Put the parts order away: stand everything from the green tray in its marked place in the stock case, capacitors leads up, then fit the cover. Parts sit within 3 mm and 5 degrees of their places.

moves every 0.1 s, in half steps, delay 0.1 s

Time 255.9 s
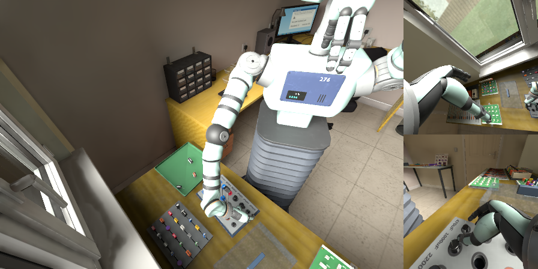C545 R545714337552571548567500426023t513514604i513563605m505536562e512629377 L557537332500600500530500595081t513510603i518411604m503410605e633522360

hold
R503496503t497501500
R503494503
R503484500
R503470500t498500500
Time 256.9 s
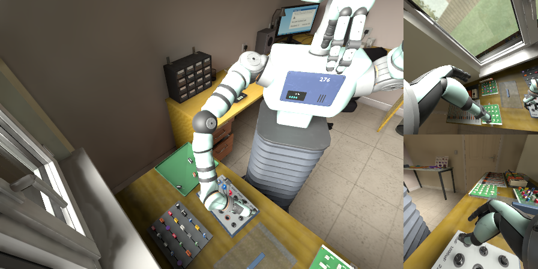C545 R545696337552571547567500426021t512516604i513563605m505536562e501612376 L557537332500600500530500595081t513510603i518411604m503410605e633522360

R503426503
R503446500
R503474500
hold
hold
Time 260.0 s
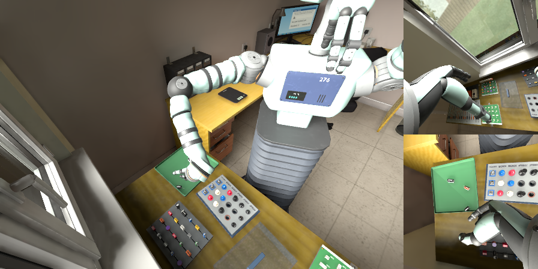C545 R470668362413542525549581531021t512516604i513563605m505536562e480588397 L557537332500600500530500595081t513510603i518411604m503410605e633522360

R492442540569450462500e496492507
R492452530561452463500e496496507
R493460520551456465500e496498507
R493468515543464468500e498498506
R494472510535470472500e498498506
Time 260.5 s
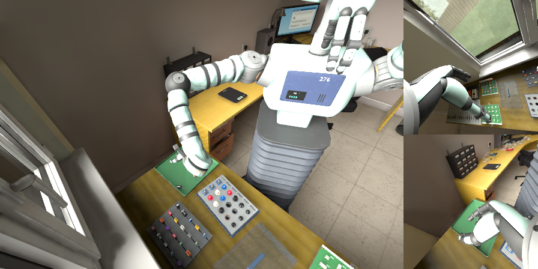C545 R467655371421559515537527589021t512516604i513563605m505536562e478586401 L557537332500600500530500595081t513510603i518411604m503410605e633522360

R496478507525476477500e498498506
R499488504517482483500e498500506
R500492503509490492500
hold
hold
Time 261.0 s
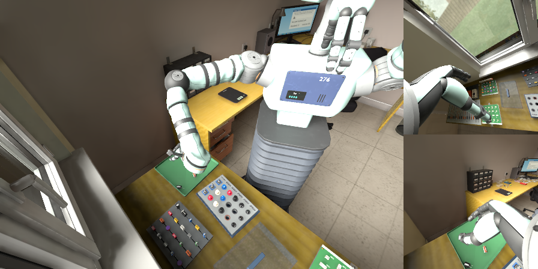C545 R466651373431571514521500598021t512516604i513563605m505536562e477585403 L557537332500600500530500595081t513510603i518411604m503410605e633522360

hold
R506518502500500500500t501499500i500501500
R509542502e506530484
R510564501e511538475
R511580499500500500500e513554479
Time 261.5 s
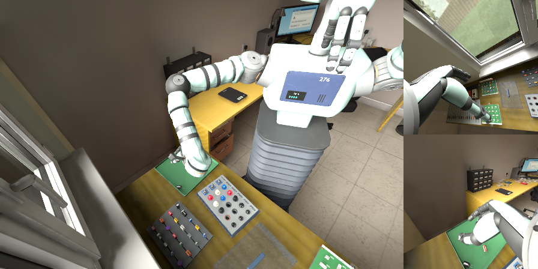C545 R466658373431571515521500598022t513515604i513563605m505536562e478588401 L557537332500600500530500595081t513510603i518411604m503410605e633522360

R511588499
R513592500
R513594500
R513592500
R513592500
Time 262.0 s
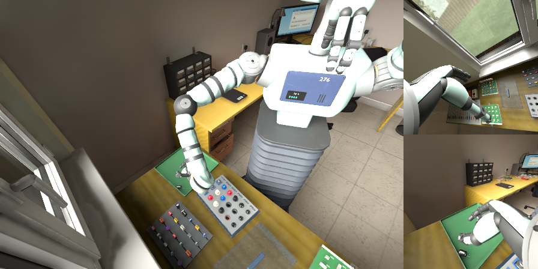C545 R469684372431571515521499598022t513515604i513563605m505536562e483607396 L557537332500600500530500595081t513510603i518411604m503410605e633522360

R513592500
R513586500
R511576499
R507558501
R503540503
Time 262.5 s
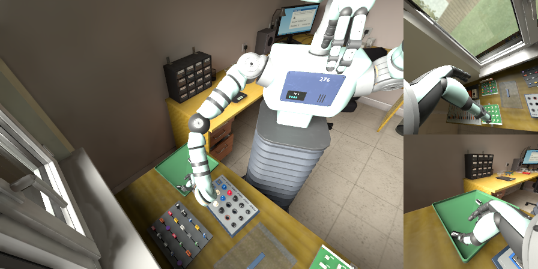C545 R471708372431571516521499598022t513515604i513563605m505536562e495628393 L557537332500600500530500595081t513510603i518411604m503410605e633522360

R502518501
hold
hold
hold
hold
R495502506486496504500t500503500i500498500
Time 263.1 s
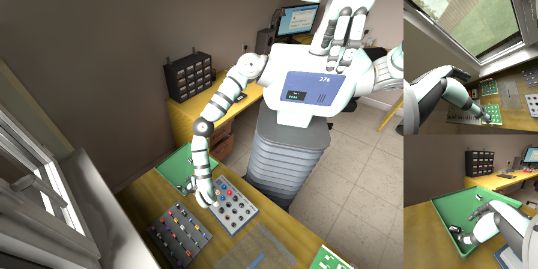C545 R471712372431571515521500598022t513515604i513564605m505536562e499632393 L557536332500600500530500595081t513510603i518411604m503410605e633522360

R487510510471492507500t500505500i500495500
R484514513465494507500
R484514513466496505500t500504500i500495500
R486510507475496505500t500503500i500495500
R492506503485498503500t500503500i500495500
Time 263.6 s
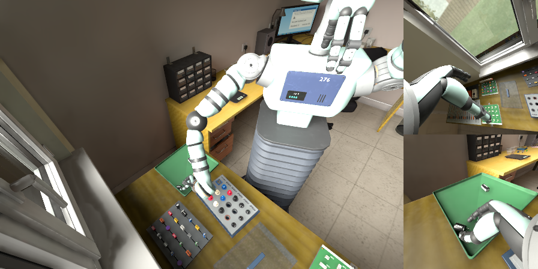C545 R467716373427568495516524596015t513520604i513559605m505536562e491629401 L557537332500600500530500595081t513510603i518411604m503410605e633522360

Rt500503500i500495500
Rt500503500i500496500
Rt500504500i500496500
Ri500496500
Rt499504500i500496500
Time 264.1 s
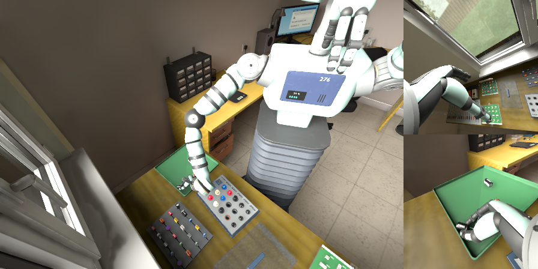C545 R466717373427567489514531594007t513524604i513551605m505536562e490629403 L557537332500600500530500595081t513510603i518411604m503410605e633522360

Rt499500500i500499500
Rt500504499i501496499m500500499
Rm500500497
Rt500505499
Ri500496499m500500497
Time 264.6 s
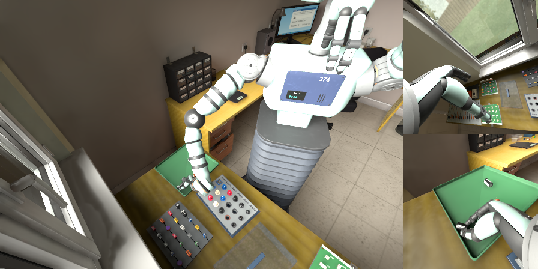C545 R466717373427567489514531594005t513525604i514549605m506536561e489629403 L557536332500600500530500595081t513510603i518411604m503410605e633522360

Rm500500498
hold
R502494501
R507474498502502494500
R514454493503504487500
R530456483504508477500
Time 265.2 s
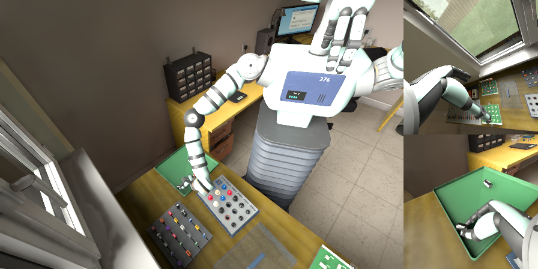C545 R466715373428569490516530594004t513526604i513549606m506536558e488628403 L557537332500600500530500595081t513510603i518411604m503410605e633522360

R548466475503512469500
R554472470501512464500
R553478472499510465500
R550480472499510465500t501505499m500500499
R549482474497510463500t501506498i501494498m500500498
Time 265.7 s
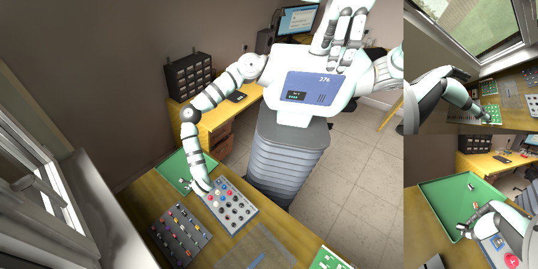C545 R478707367450586497531521593004t513526604i513549606m506536558e486622401 L557537332500600500530500595081t513510603i518411604m503410605e633522360

R546484477496510465500t501505499i501495499
R545484478495510466500
R545484478493508465500
R545484478493508465500m500500501
R545486478492508467500
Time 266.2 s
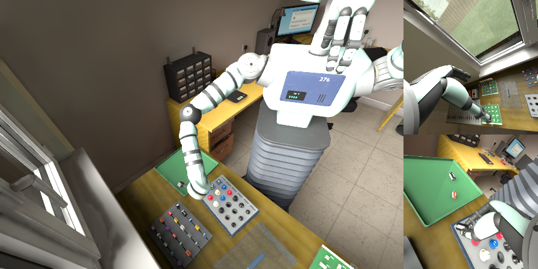C545 R491704360478597497544513589004t513526604i513549606m506537556e486621400 L557537332500600500530500595081t513510603i518411604m503410605e633522360

R545490478490506465500
R545492478489506467500
R544494480488506468500
R547494479486506467500
R547496479486506467500
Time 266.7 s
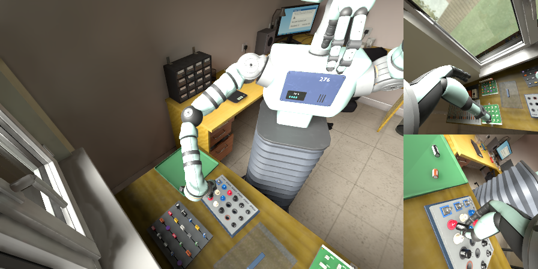C545 R505702353513598487553504585004t513526604i514549606m506537557e487624401 L557537332500600500530500595081t513510603i518411604m503410605e633522360

R548496478485506469500
R551496478482506469500
R552496479479508472500
R554498477478512473500
R552510479479514472500
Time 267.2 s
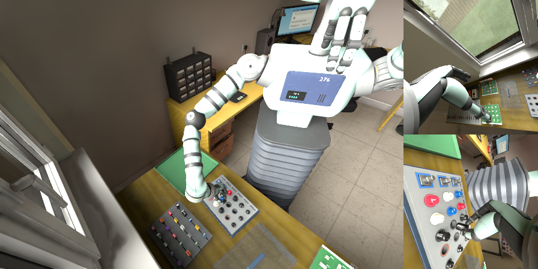C545 R519701346539587471559500581004t513526604i514549606m506537557e490631403 L557537332500600500530500595081t513510603i518411604m503410605e633522360

R548524481478512473500
R530534489482508482500
R511536499491506489500
R503522503495504496500t501505499i501494498m500500499
hold
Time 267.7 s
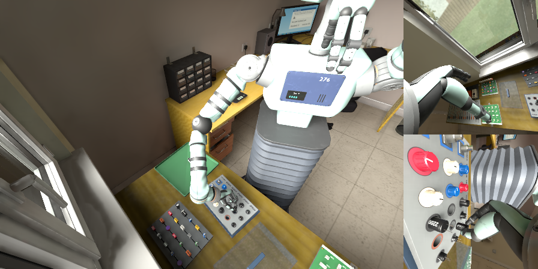C545 R529708341552572454566500575004t513526604i514549606m506537557e497640405 L557536332500600500530500595081t513510603i518411604m503410605e633522360

R502498501500500500500t501504499i500495498
Rt501505499
Rm500500501
hold
R503498500
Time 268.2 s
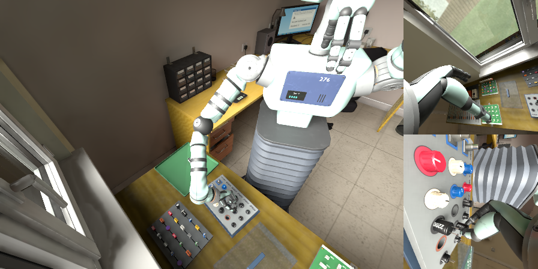C545 R529709341553571453567500575004t514525605i513548605m506537556e498641405 L557537332500600500530500595081t513510603i518411604m503410605e633522360

R503500500
R503502500
R503506500
R503508503
R503508503
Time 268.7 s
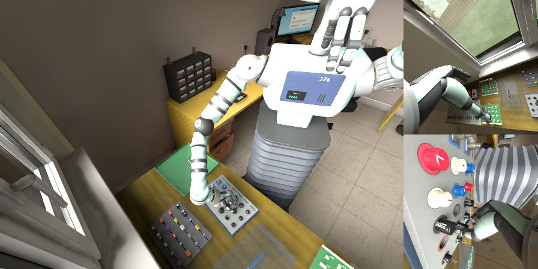C545 R529710341553571453566500575004t514526605i513549605m506537557e499641404 L557537332500600500530500595081t513510603i518411604m503410605e633522360

R502508501
R502508501
R503504503
R503500503
hold
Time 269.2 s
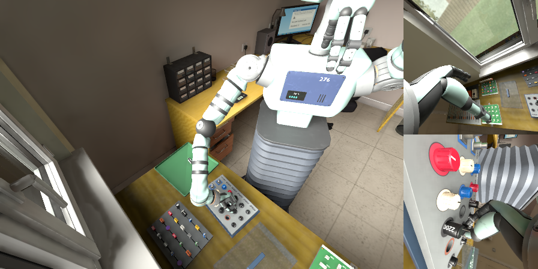C545 R529713341553571453567500575004t514526605i513548605m506537557e501642403 L557537332500600500530500595081t513510603i518411604m503410605e633522360

hold
R502498501t500503499i500498499
Rt500501500i500499500
Rt500499500i500501500
Rt501498500i500501500
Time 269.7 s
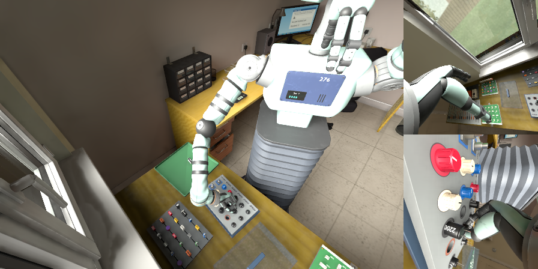C545 R529714341552571453567500575005t513526605i513549606m506537557e501642403 L557537332500600500530500595081t513510603i518411604m503410605e633522360

R503496500t501497500i500502500
R502490501t501497500i500503500
R500472506500502500500t500492500i500509500m500500502
R494456513498506499500t499491500i499512500
R472460536497512497500t499494500
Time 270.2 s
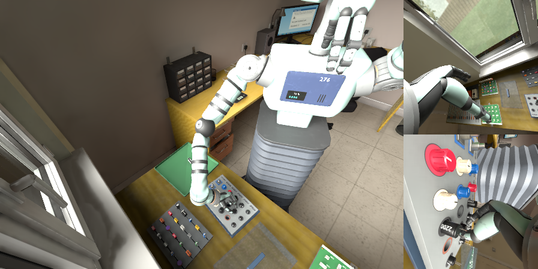C545 R529712341552571453567500575009t514522605i513552606m506537557e499642405 L557537332500600500530500595081t513510603i518411604m503410605e633522360

R448470564495516496500m500500502
R438480579494520495500m500500503
R435488582494524495500e477494601
R434490580494524495500e491498600
R434492580494526495500e503504598
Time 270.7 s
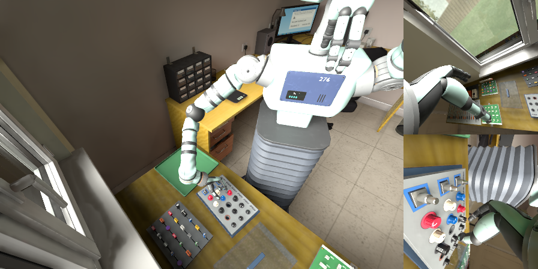C545 R515704357545567442579501562022t513515605i512563606m506536562e489638429 L557536332500600500530500595081t513510603i518411604m503410605e633522360

R435498579494526495500e520514591
R434502580494526495500e530520581
R434506580494524498500e536522568
R434508580494524498500e537520555
R439510574494522498500e530516539
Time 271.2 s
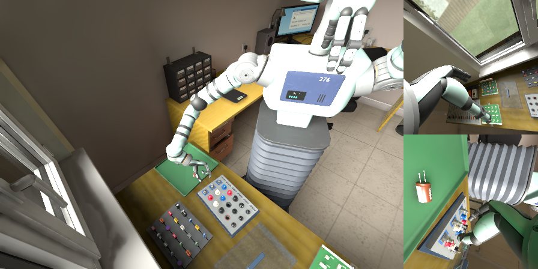C545 R495704378532562428591500541022t513515605i512563606m506537562e494642453 L557537332500600501530500595081t513510603i518411604m503410605e633523360

R447512565496518499500e529518522
R464520545497514500500e526522501
R481526528498508499500e515516489
R495518512
hold
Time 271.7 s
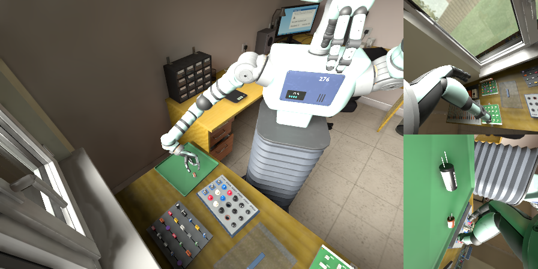C545 R482709393522559422596500527022t513515605i512563606m506537562e501646458 L557536332500600500530500595081t513510603i518411604m503410605e633522360

hold
hold
R502508501t499504500i500496500
R502518501499498502500t499506500i500494500e507512477
R503522500t500506500i501493500e509516471
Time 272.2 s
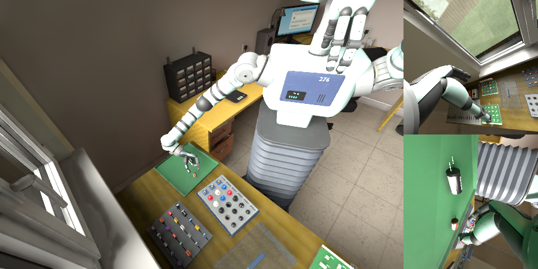C545 R482711394522559422596500527021t513516605i512563606m506537562e501647456 L557536332500600500530500595081t513510603i518411604m503410605e633523360

R504524498t500505500i500493500e506512471
R506520500t500505500i500493500e501508477
R503512500502498501500t500505500i500493500e500504484
R502504501t500505500i501493500
Rt500505500i501493500
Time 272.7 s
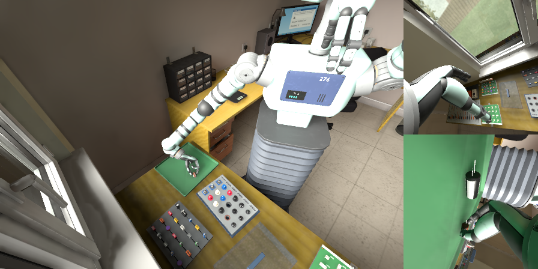C545 R482718393523558422596500528008t513524605i513552606m506537562e502650450 L557537332500600500530500595081t513510603i518411604m503410605e633522360

Rt500503499i500496499
Rt501506498i501493497m500500498
Rm500500497
Rt501509498i501492498
Rm500500497
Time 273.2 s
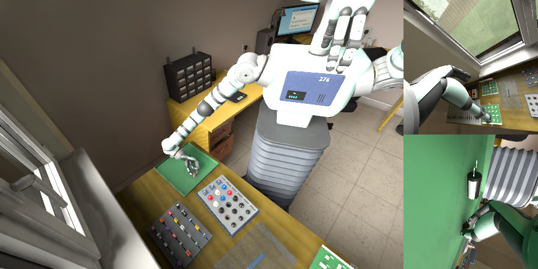C545 R482718394523559422596500529005t513525605i513549606m506537561e502650450 L557536332500600500530500595081t513510603i518411604m503410605e633523360

hold
hold
Ri502491497m500500498
R502494501500502500500
R504478498504506501500
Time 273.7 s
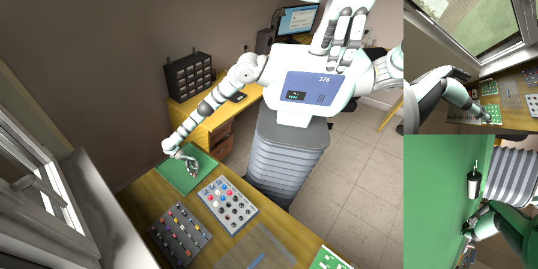C545 R482718394523559422596500529004t513526605i513549606m506537557e502650450 L557537332500600500530500595081t513510603i518411604m503410605e633523360

R509460492507512504500
R517458483513520503500
R525462474517528502500
R529470467519532503500
R528476464520532501500
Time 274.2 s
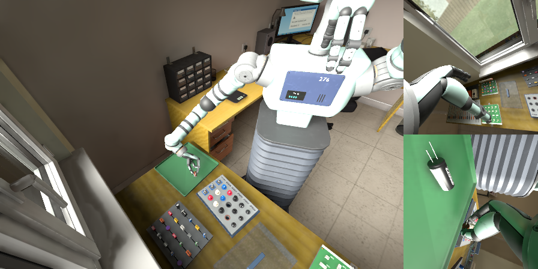C545 R484710390510567427599500513005t513526605i514549606m506537556e506649461 L557536332500600500530500595081t513510603i518411604m503410605e633523360

R526480464518530500500
R526482464518530497500
R526482464520532496500
R524482465520532496500
R523482467518532494500
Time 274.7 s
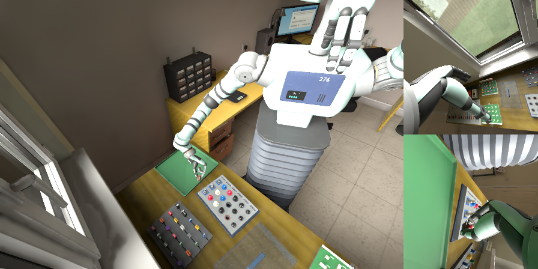C545 R491706380490581442599500483005t513526605i514549606m506537556e510650465 L557537332500600500530500595081t513510603i518411604m503410605e633523360

R524482468518530494500
R523482467519530493500
R520482467518532492500
R520484467518532489500t502508498
R522484469516530487500e498508475
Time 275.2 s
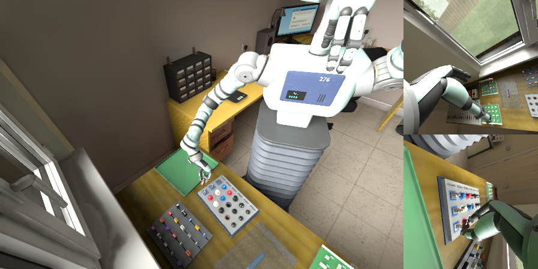C545 R496702371480590462589500454005t513526605i514549606m506537556e508650463 L557536332500600500530500595081t513510603i518411604m503410605e633523360

R520484470516530487500e499510473
R519484469516532487500e496508470
R519486469516532487500e498508469
R519486469515532486500
R520488470511532484500
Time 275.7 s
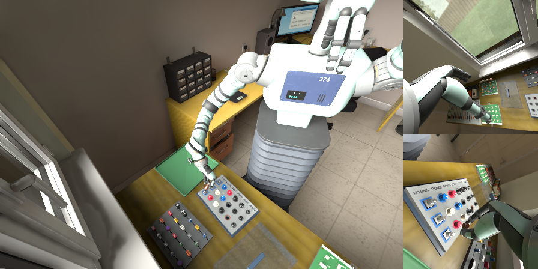C545 R501699364483597481574500432005t514525605i514549606m506537556e507652455 L557537332500600500530500595081t513510603i518411604m503410605e633522360

R518488470511532484500
R518490470511530484500
R519490469510530482500
R519490469508532481500
R518490470508532481500
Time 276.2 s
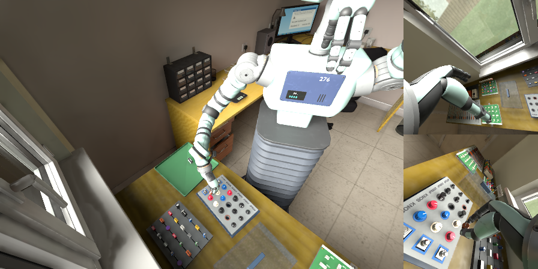C545 R506697354497600498547500412005t514525605i514549606m506537556e508655446 L557537332500600500530500595081t513510603i518411604m503410605e633522360

R519490472507532480500e516514472
R519490472506532481500e519514474
R519490472503530481500e521512476
R518490470501530480500
R518490470501532480500
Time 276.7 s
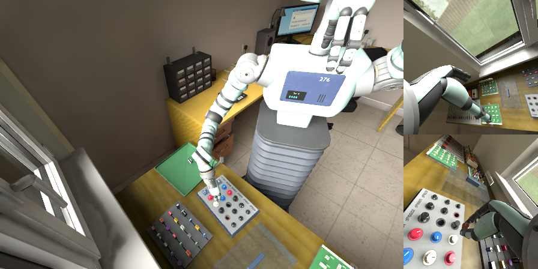C545 R511695346516599502519499402005t514525605i514549606m506537556e512658438 L557537332500600500530500595081t513510603i518411604m503410605e633522360

R519492472501532480500
R520492470498532480500
R520492470498530480500
R520496470497530479500
R521504473496532480500
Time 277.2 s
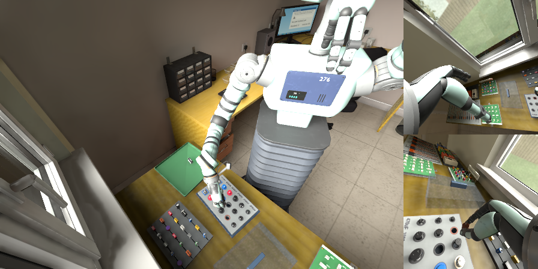C545 R516693338533594496491499400005t514525605i514549606m506537556e519661433 L557537332500600500530500595081t513510603i518411604m503410605e633522360

R514522483494532482500
R508536494493532481500
R506544500490532481500e531510516
R503546503490528484500e520506520
R502544504495518490500e505502512
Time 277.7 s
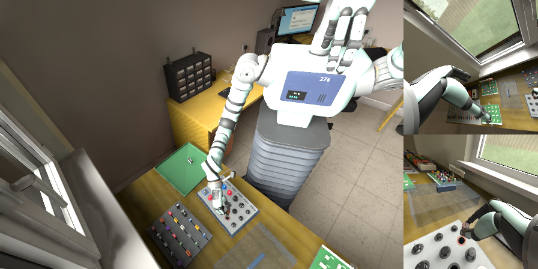C545 R520699332548585479461500408005t514525605i514549606m506537556e529664434 L557537332500600500530500595081t513510603i518411604m503410605e633522360

R502540504498510496500e499500504
R502522501
R502504501
hold
hold
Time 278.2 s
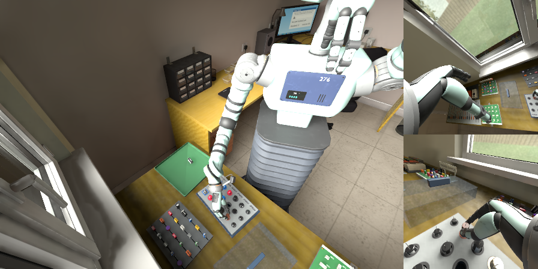C545 R520709332551581470450499413005t514525605i514549606m506537556e530665435 L557537332500600500530500595081t513510603i518411604m503410605e633522360

R502496501
R502498501496500502500
R502500501493500505500
R503504503
R503508503
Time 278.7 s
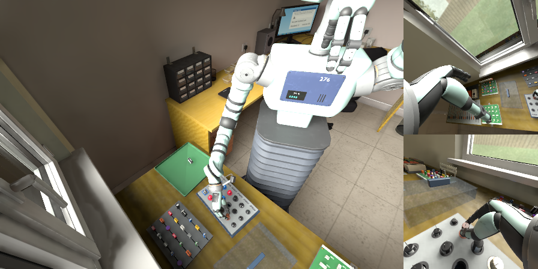C545 R520710332549581468450496413005t514525605i514549606m506537556e530665436 L557537332500600500530500595081t513510603i518411604m503410605e633522360

R502508501
R503508500
R503508500
R502506501
R502502501
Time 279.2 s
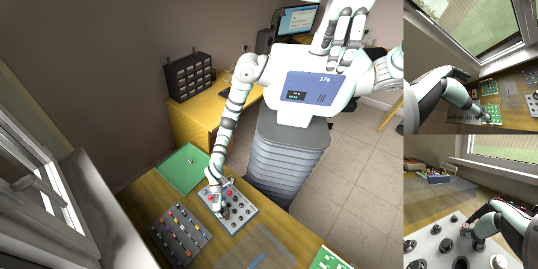C545 R520713332549581468450496413005t514525605i514549606m506537556e530665435 L557537332500600500530500595081t513510603i518411604m503410605e633522360

hold
hold
hold
Rt501505499i500496499
R502498501t500501500i500499500
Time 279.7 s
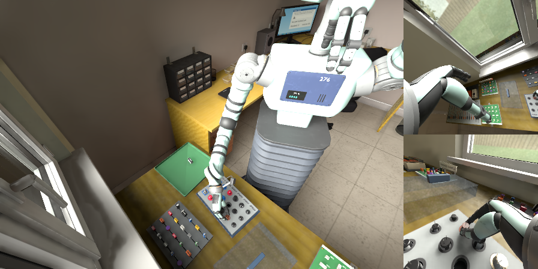C545 R520713332549581468450496413005t514525605i514549606m506537556e530665435 L557537332500600500530500595081t513510603i518411604m503410605e633522360

Rt500499500i500501500
Rt499498500i500501500
R503496500t499497500i500502500
R503490500t499497500i500502500
R502470501t499492499i500509499m500500502
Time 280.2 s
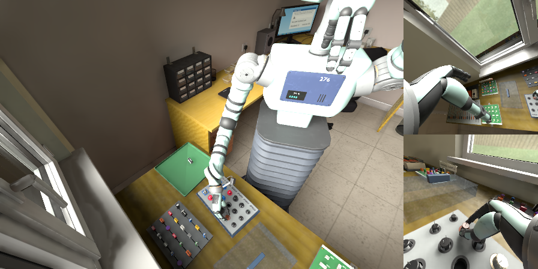C545 R520713332549581468450496413008t514523605i514551606m506537556e530665435 L557537332500600500530500595081t513510603i518411604m503410605e633522360

R500450506498502499500t499489499i499513499
R490438523498504496500t499492499
R478438547497508492500t499496500m499500504
R464462572493510489500e495492567
R454492590493512489500m500500504
